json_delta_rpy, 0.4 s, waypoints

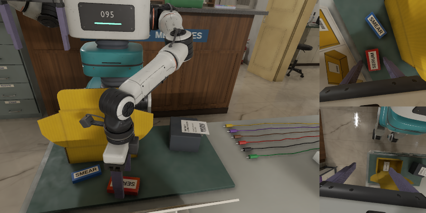R 328 -177 1161, 0 0 -100, 0 100 0, 128. L 590 63 848, 0 1 -100, -98 18 0, 80. Base. Camera 957 102 1329, -84 12 -53, 11 99 5

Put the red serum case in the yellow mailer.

{"right": {"position": {"x": -0.1, "y": 0.0, "z": 0.1}}, "left": {"position": {"x": -0.5, "y": -0.6, "z": -21.3}, "rotation": {"roll": 0.0, "pitch": -0.1, "yaw": -0.1}}, "base": {"forward": -0.1, "left": 0.0, "turn_left": 0.0}}
